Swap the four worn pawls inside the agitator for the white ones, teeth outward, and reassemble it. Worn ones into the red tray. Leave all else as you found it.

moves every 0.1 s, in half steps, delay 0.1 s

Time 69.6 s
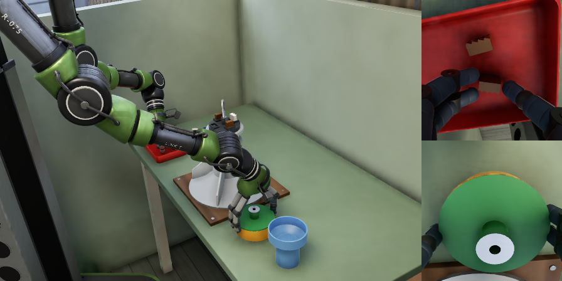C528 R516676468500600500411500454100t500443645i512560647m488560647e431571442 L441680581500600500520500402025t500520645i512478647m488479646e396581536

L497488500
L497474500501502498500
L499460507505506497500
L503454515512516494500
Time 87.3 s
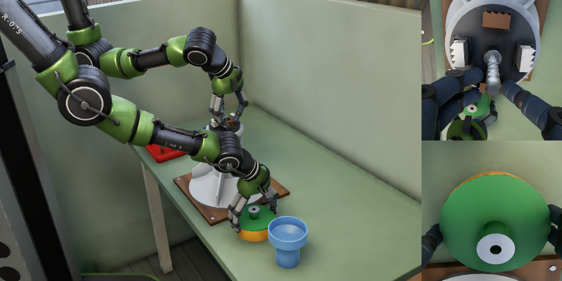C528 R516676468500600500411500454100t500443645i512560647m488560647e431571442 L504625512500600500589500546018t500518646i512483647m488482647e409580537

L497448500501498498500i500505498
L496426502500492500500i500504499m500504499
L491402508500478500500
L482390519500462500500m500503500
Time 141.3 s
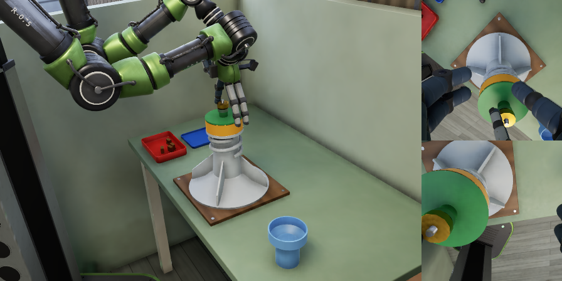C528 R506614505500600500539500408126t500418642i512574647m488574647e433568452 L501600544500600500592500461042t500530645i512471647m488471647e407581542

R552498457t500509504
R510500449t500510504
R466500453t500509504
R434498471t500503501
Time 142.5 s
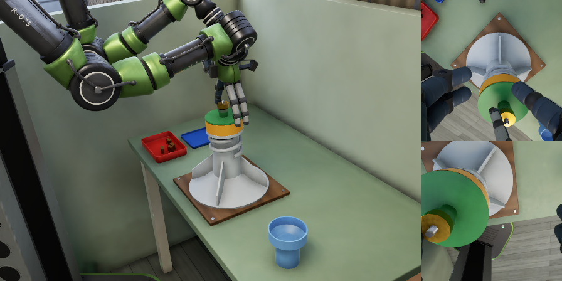C528 R506614505500600500539500408126t500418642i512574647m488574647e433568452 L501600544500600500592500461042t500530645i512471647m488471647e407581542

R553498458t500509504
R510500449t500510504
R466500453t500509504
R434498471t500502501
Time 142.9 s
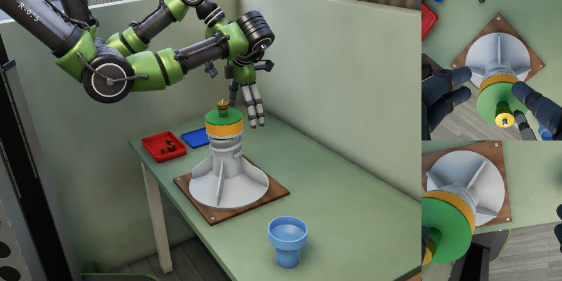C528 R513614500500600500538500407126t500426645i512574647m488574647e440564452 L502600543500600500592500461042t500530645i512471647m488471647e407581542

R417500488t500499500
R415502514t500494498
R436498539t500490496
R482498549t500486495
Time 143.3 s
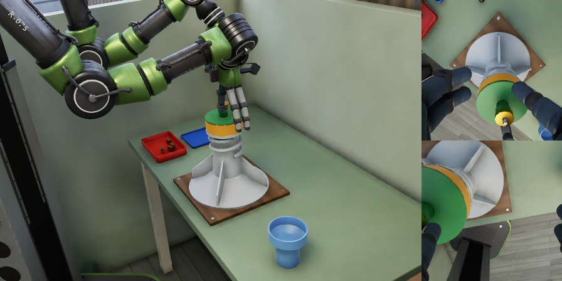C528 R503614498500600500537500407123t500434649i512574647m488574647e431570448 L501600543500600500592500461042t500530645i512471647m488471647e407581542

R530500546t500487495
R568500530t500497499
R580500518t500502501
R566498504t500507503
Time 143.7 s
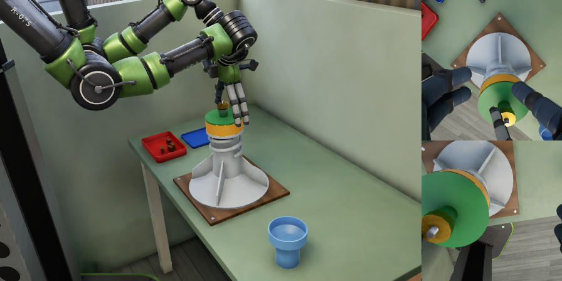C528 R506614506500600500539500408126t500418643i512574647m488574647e434568452 L501600544500600500592500461042t500530645i512471647m488471647e407581542

Rt500509504
hold
Rt500501500
hold
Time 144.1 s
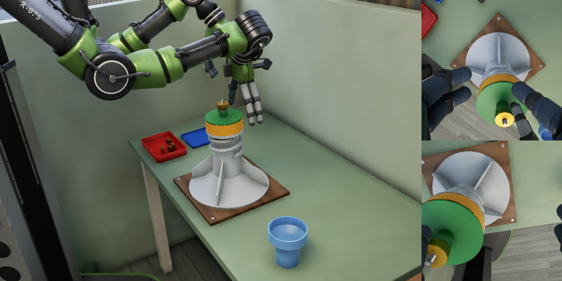C528 R513614505500600500538500407126t500426646i512574647m488574647e440563454 L502600543500600500592500461042t500530645i512471647m488471647e407581542

hold
Rt500499500
hold
hold
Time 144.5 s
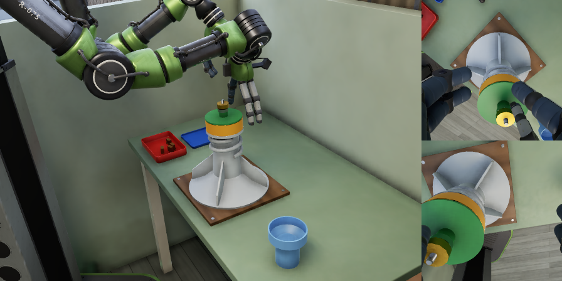C528 R513614506500600500538500407126t500425645i512574647m488574647e440563454 L501600544500600500592500461042t500530645i512471647m488471647e407581542

R498500499
hold
hold
hold
R498484499t500504500i500496500m500496500
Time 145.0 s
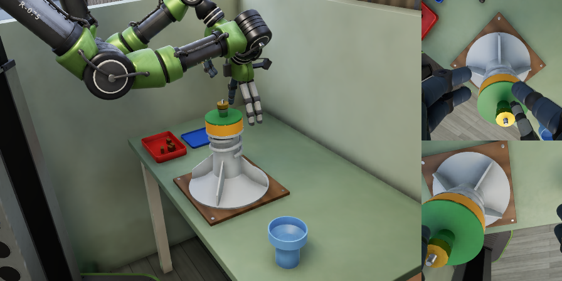C528 R513614506500600500538500407126t500425646i512574647m488574647e441563454 L501600543500600500592500461042t500530645i512471647m488471647e407581542

R500470497500502500500t500512500i500488500m500488500
R500460490500512500500i500488500m500488500
R503460477500526500500t500502500i500499500m500499500
R512482449500546500500t500505501i500496501m500496501
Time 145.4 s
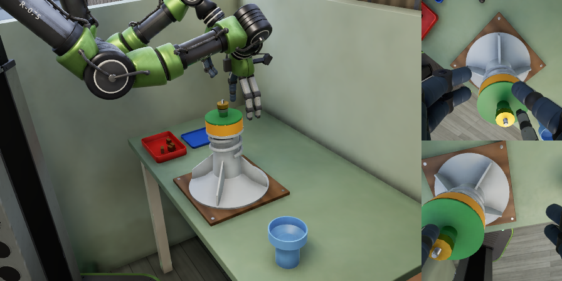C528 R513610505500600500535500406110t500436646i512563647m488563647e441563454 L501600543500600500592500461042t500530645i512471647m488471647e407581542

R520506419500564500500t500501500i500499500m500499500 L498498496
R528536390500576500500t500507501i500493501m500493501 L497498485
R534554374500584500500t500510501i500491501m500492501 L496502466
R535568365500584500500t500513501i500490501m500490501 L494510434
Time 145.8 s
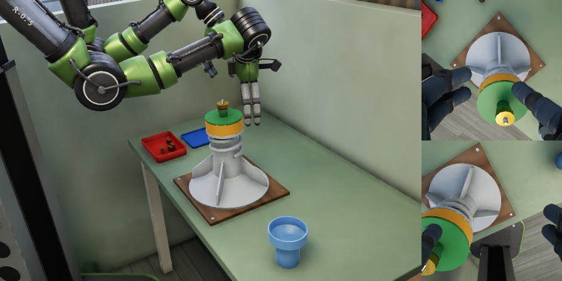C528 R517611493500600500503500400104t500439647i512560648m488560648e437567448 L501600543500600500592500461042t500530645i512471647m488471647e407581542

R535576365500584500500t500497499i500502499m500502499 L493524405
R534582366500582497500 L491536386
R536586368500580497500 L490546383
R534588369498580499500 L492548407
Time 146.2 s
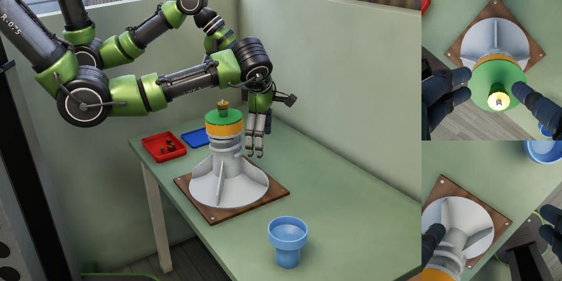C528 R523623472499600500458500409102t500440646i512559647m488559647e432571440 L501604529500600501592501461042t500530645i512471647m488471647e405581541

R533592371498580499500t500499499 L494548437
R534596374498580499500 L495546468
R531598380498578499500 L496540486
R527592394498572499500 L497528495
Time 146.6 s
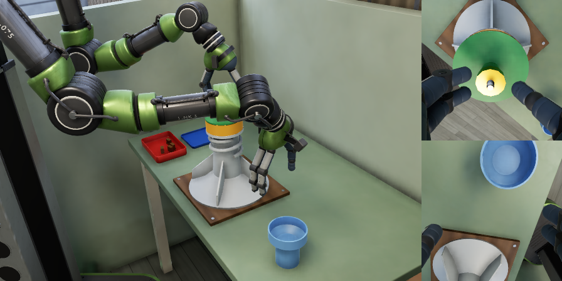C528 R529638452499600501424500435105t500438645i512560647m488560647e430572435 L500611519500600501592501461042t500530645i512471647m488471647e403581541

R523584413498564499500
R514568440498550499500
R510548465497536498500
R502528484
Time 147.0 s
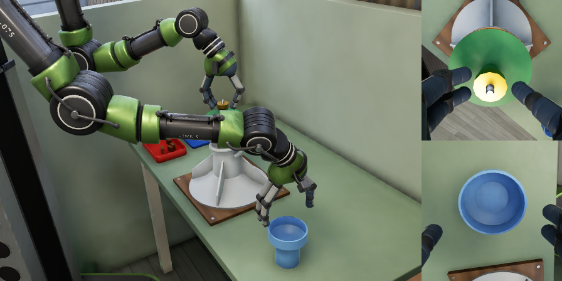C528 R533651439499600501407499464105t500438645i512560647m488560647e433571432 L500614518500600500592500461042t500530645i512471647m488471647e402581541

R499514494498510499500
R498504499
L499498502
hold
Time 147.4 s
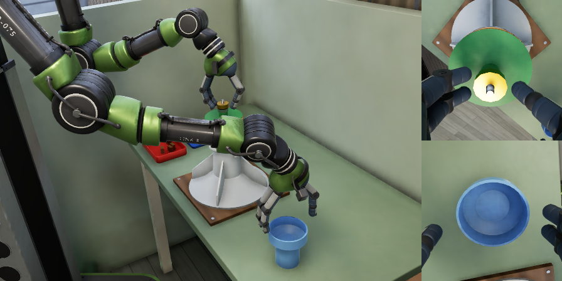C528 R533654438500600500404500470105t500438645i512560647m488560647e434570432 L500614518500600500592500461042t500530645i512471647m488471647e402581541

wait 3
R496498502 L499500502
hold
hold
L499498502
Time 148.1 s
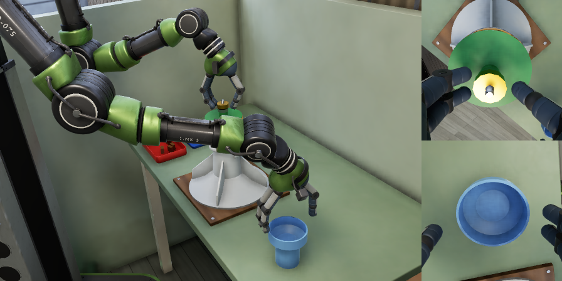C528 R533654438500600500405500470105t500438645i512560647m488560647e434570432 L500614518500600500592500461042t500530645i512471647m488471647e402581541

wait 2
Lt500493501i500509500m500508500
Lt500489501i500512500m500512500
Lt500495500i500504500m500504500
Lt500492497i500507498m500507498
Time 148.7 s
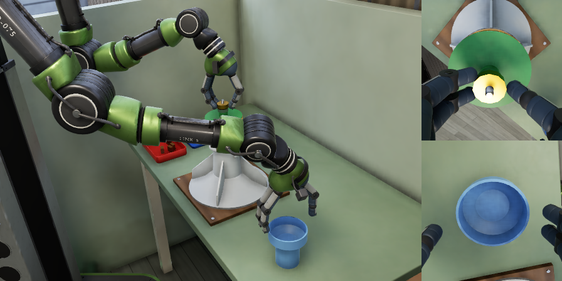C528 R533654438500600500405500470105t500438645i512560647m488560647e434570432 L500614519500600500592500461028t500523646i512478647m488478647e402581541

Lt500483492i500515494m500514495
Lt500473486i500523490m500523491
L498498499498508499500t500472485i500524490m500523490
L498496499498524499500t500471486i500525490m500524490
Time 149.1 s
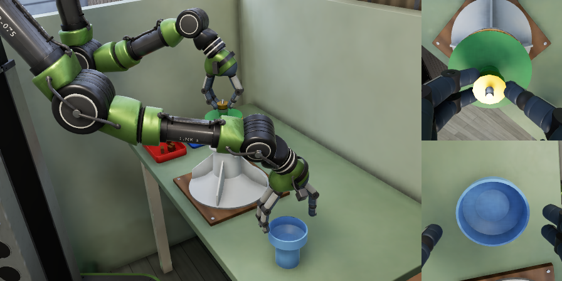C528 R533654438500600500405500470105t500438645i512560647m488560647e434570432 L500615519500600500592500461022t500519644i512480646m488480646e402581541

L497496500498540499500t500472486
L497496500500550500500m500524490
L497496500500554500500
L497498500500492500500
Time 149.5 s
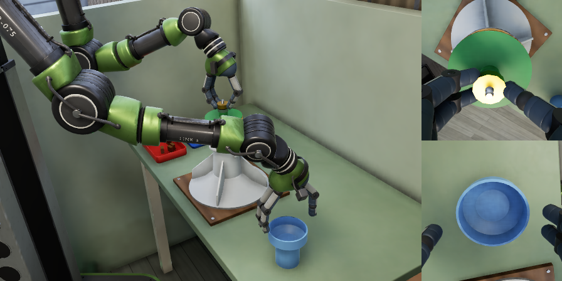C528 R533654438500600500405500470105t500438645i512560647m488560647e434570432 L500615518500600500583500444022t500519643i512480646m488480646e403581541

hold
hold
hold
hold
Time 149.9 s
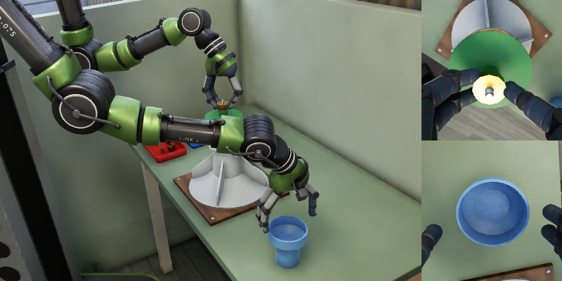C528 R533654438500600500405500470105t500438645i512560647m488560647e434570432 L500615519499600500586501449022t500519643i512480646m488480646e403581541

Rt500502500 Lt500480492i500518494m500518494
Rt500501500m500499500 Lt500494498i500505499m500505499
Lt500501500i500499500m500499500
Lt500502500i500498500m500498500
Lt500503500i500497500m500497500
Lt500504500i500495500m500495500
Lt500506501i500495500m500494500
Lm500496500
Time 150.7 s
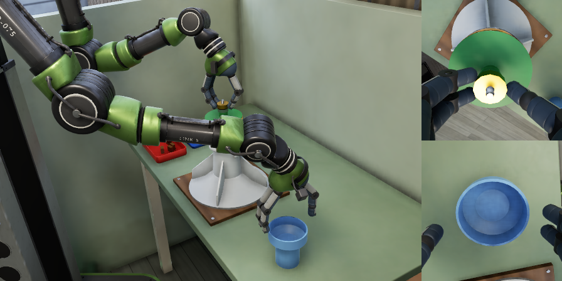C528 R533654438500600500405500470104t500439645i512560647m488560647e434570432 L500614519499600500587500450030t500524644i512476646m488476646e403581541

hold
hold
R497500500 L498496499
R497512500 L498484499
R497528500 L499470504
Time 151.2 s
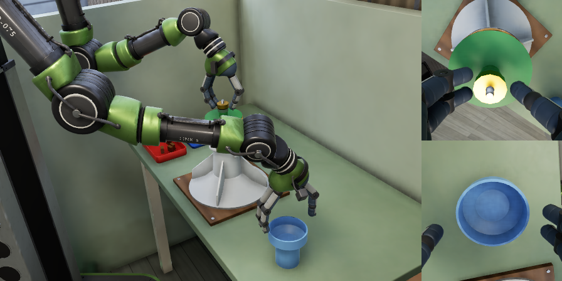C528 R533654438500600500405500470104t500439645i512560647m488560647e434570432 L500614518500600500587500450039t500528645i512472646m488473646e403581541

R497542500 L500462523
R497548500 L502466550500498500500
R497546500 L503494584500496500500
R497540500 L504526608500494500500
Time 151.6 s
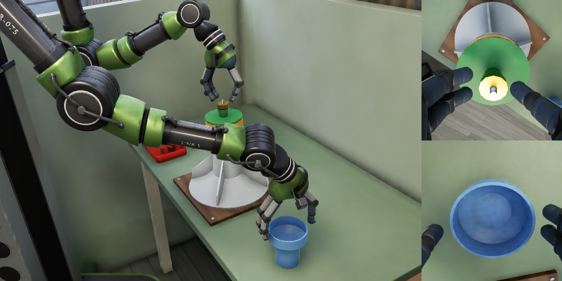C528 R533660438500600500405500470104t500439645i512560647m488560647e437569432 L501609523500600500587500451039t500528645i512472646m488473646e404581541

R499526502 L504568615500494500500
L503598609500492500500
L503622596501492498500
L504634585501492498500
